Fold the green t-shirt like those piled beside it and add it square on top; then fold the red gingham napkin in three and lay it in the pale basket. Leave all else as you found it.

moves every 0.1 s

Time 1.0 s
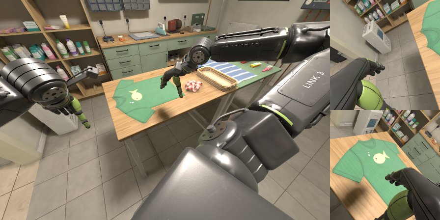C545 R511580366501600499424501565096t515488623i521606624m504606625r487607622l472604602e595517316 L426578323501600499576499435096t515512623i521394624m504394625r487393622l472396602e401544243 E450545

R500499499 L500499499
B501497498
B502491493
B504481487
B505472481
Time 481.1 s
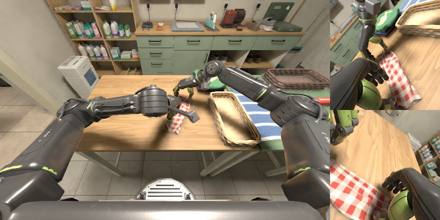C550 R528610368496600500407496536054t515512624i521581625m504581625r487582621l473584610e601566305 L513599327502600505457505410038t515480625i521427626m504427625r487427622l472424609e429577313 E500550

R499482499e500489502 L501499499499495500500
R499485499 L501499500500496500500
R499492499 L500499499
hold
hold
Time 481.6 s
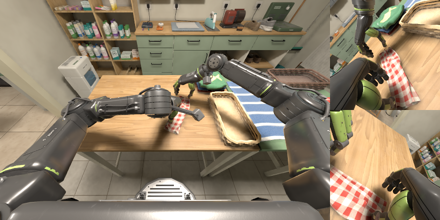C550 R528603368496600500407496536054t515512624i521581625m504581625r487582621l473584610e602563306 L513599327502600504464505407038t515480625i521427626m504427625r487427622l472424609e431577314 E500550

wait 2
R500499500t500502500i500499500m500499500r500499500l500498500
R501499501t500505500i500496500m500496500r500496500l500496500
R502499503t501510500m500498500l500496500
R503500504500500499500t500504500i500496500m500496500r500496500
R503501504t501500500i500499500m500499500r500496500l500496500
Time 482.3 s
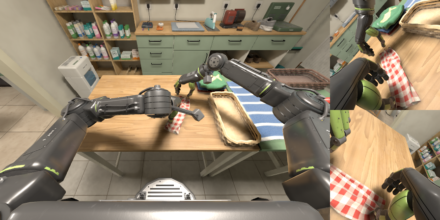C550 R529604369496600500407496536044t515519624i521577625m504578625r487578622l473580610e601563306 L513599327502600504464505407038t515480625i521427626m504427625r487427622l472424609e431577314 E500550

R503501504500500499500t500508499i500494499m500496499r500494500l500493500
R503501504t500503500i500495500m500495500l500498500
R503502503500500499500t500503500i500496500r500495500l500497500
R502503503t500502501i500497501m500496501l500496500
R502503503i500496500m500495500r500496500l500497500
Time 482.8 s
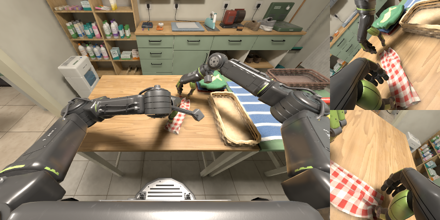C550 R531605372497600499407498536034t515523624i521572625m504572625r487571622l473575610e600563307 L513599327502600504464505407038t515480625i521427626m504427625r487427622l472424609e431577314 E500550

R501503502t500503500i500496500m500495500l500496500
R501503501t500508498i500495499m500497499
R500504500500500499500t501516496i500491498m500496499
R500504499t500503500i500498500m500499500r500497500l500497500
R500505499t501509498i500495499m500496499
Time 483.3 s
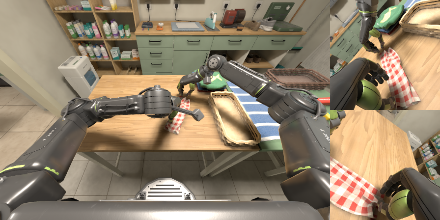C550 R532608373498600499407499536013t516535622i521562624m504565625r487567622l473569610e599564307 L513599327502600504464505407038t515480625i521427626m504427625r487427622l472424609e431577314 E500550

R500505499t499498501i500501500m500499500
R499506499t501509497i500494498m500496499
R499507499t499492502i500503501m500501501
R499507499t499492502
R499506499
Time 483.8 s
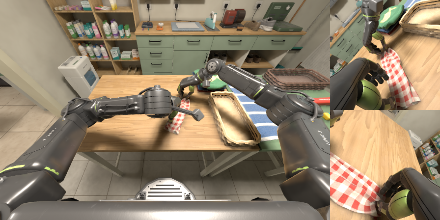C550 R532612373498600499407499536012t516535623i521561624m504563625r487565621l473567610e599566307 L513599327502600504464505407038t515480625i521427626m504427625r487427622l472424609e431577314 E500550

R499505499
R499503499t500499500i500501500r500497500l500497500
R500501499t501506499i500498500m500498500r500495500l500494500
R501499498t500503500i500497500m500496500r500498500l500497500
Rt501509498i500496499m500497499r500497500l500497500
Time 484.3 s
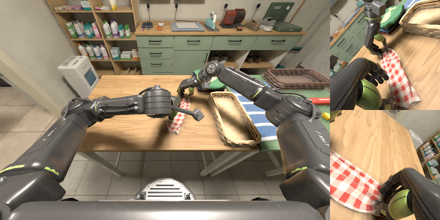C550 R532614373498600499407499536015t515533624i521563625m504563625r487561622l472563610e599568306 L513599327502600504464505407038t515480625i521427626m504427625r487427622l472424609e431577314 E500550

R501498499t500501501i500497500m500497500r500499500
Rt501508498i500496499m500497499r500496500l500496500
R501499499t502519493i499489497m501494498
Rt504530485i499484493m501490496r500496500l500496499
R500499498t503523488
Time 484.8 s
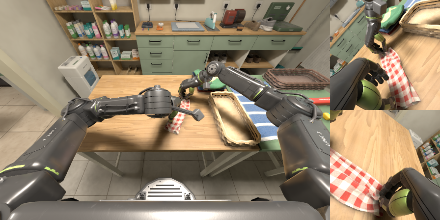C550 R533614373498600499407499536000t516545621i521557624m504555623r487557622l472558609e600568306 L513599327502600504464505407038t515480625i521427626m504427625r487427622l472424609e431577314 E500550

R500499498i499485494r500497500l500498500
R501499498t503520489l500499500
Rt503521489i500484494m500495498l500498500
R500498499i500483493m500494498r500499500
R500498499i500483493r500498500l500498500
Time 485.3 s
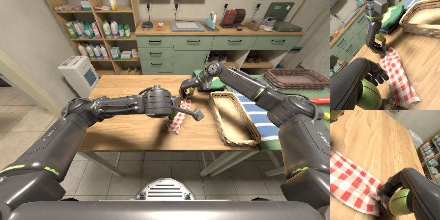C550 R533614373498600499407498536000t516548620i521557625m504555623r487554622l472556609e600568306 L513599327502600504464505407038t515480625i521427626m504427625r487427622l472424609e431577314 E500550

Ri499485494m500493498
Rt503517491
R499499499i498484493m501493497r500499500l501499500
Ri498483493m501493497
Rt503518490r500499500l500498500
Rm501492496
Ri498482492r500499500
hold
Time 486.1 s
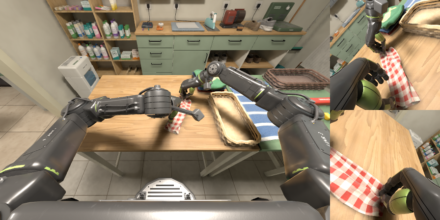C550 R534614373498600499407499536000t516551619i520556625m504554624r487551622l472552609e600568306 L513599327502600504464505407038t515480625i521427626m504427625r487427622l472424609e431577314 E500550

hold
hold
hold
R499495499
R499491499
R499488499t502511495i502484494m500495498r500501500l500502500
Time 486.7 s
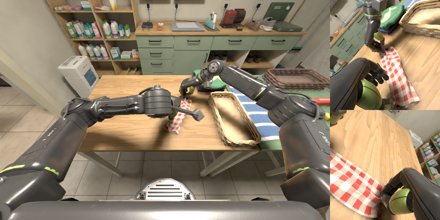C550 R533612372498600499407499535000t516551619i518557625m504554624r487550622l472552609e600567306 L513599327502600504464505407038t515480625i521427626m504427625r487427622l472424609e431577314 E500550

R500488499t500495502i502495498m500502500r500507500l499506500
R500489499t499483505i502503500m500507501r500511500l500508500
R499491499t499480505i500504500m500508501r501508500l501509500
R499493499t499478504i500507500m500510501r500508500l500508500
R499494499t500490501m500505500r500505500l500507500e500494501
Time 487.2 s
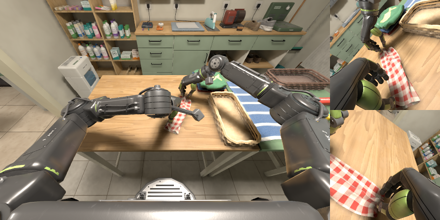C550 R534607372498600499407499536019t515529625i521562625m504564626r487563622l472564609e600565306 L513599327502600504464505407038t515480625i521427626m504427625r487427622l472424609e431577314 E500550

Rt500497500l500504500
hold
Rt500501500
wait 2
R499500500
R500501501
R500503502500500501500
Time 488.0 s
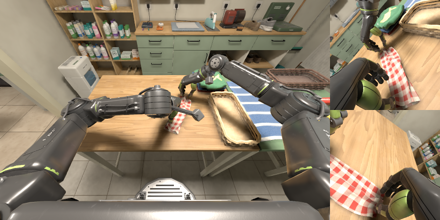C550 R534608373498600499407499536021t515529624i521564625m504565625r487565622l472567609e600564306 L513599327502600504464505407038t515480625i521427626m504427625r487427622l472424609e431577314 E500550

R500505503
R500506502
R500505501
R500505500
R499505499
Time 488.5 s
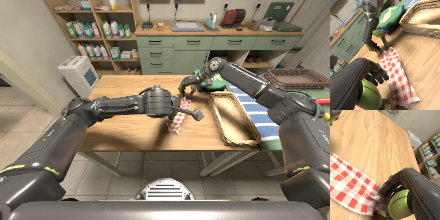C550 R534611374497600499407498536021t515529624i521564625m504565625r487565622l472567609e599566306 L513599327502600504464505407038t515480625i521427626m504427625r487427622l472424609e431577314 E500550

R499506499
R499507499
R500505499
R500502499t500501500r500498500l500498500
R499500499t500507498i500497499m500498499r500494500l500494500
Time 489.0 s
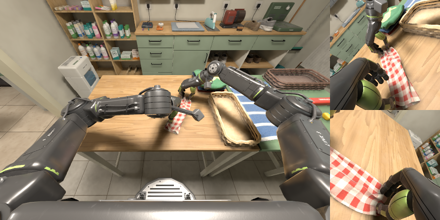C550 R534614374497600499407498536020t515529624i521564625m504565625r487564622l472566609e599568306 L513599327502600504464505407038t515480625i521427626m504427625r487427622l472424609e431577314 E500550

R498499499501500501500t500504500i500497500m500496500r500497500l500497500
R498499499t501512496i500494498m500497499r500497500l500497500
Rt502517494i500491497m500496498r500498500l500498500
R498499500500500501500t503526488i500486495m500493497r500497500l500497500
Rt503523489i500487495m500493497
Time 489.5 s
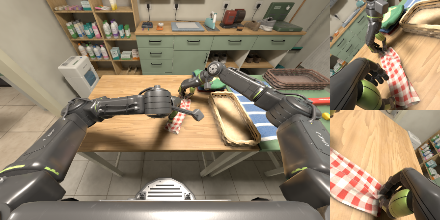C550 R534615374496600500407496535000t516543620i521557623m504560623r487559622l472561609e599568306 L513599327502600504464505407038t515480625i521427626m504427625r487427622l472424609e431577314 E500550

R498499499t503520490i499487495m500495498
R498499499501500501500t503519490i498485494m500495498r500498500l501498500
Rt503519490m501494498
R499499500i499484494r500498500l500498500
R498498500500500501500t504520490i500483494m501493498
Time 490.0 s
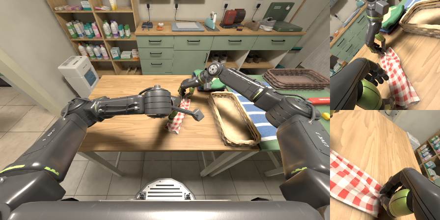C550 R533615375494600500407494535000t515547620i520559624m504558623r487556622l473558609e599569306 L513599327502600504464505407038t515480625i521427626m504427625r487427622l472424609e431577314 E500550

Rm500493498r500499500l500499500
Rt504521489i500482493r500499500l500499500
R499499499m500492497r500498500l500498500
Rt504522489
Ri498482493
Rm500492497r500499500
Rt504522488i498481492m500492497r500499500l500499500
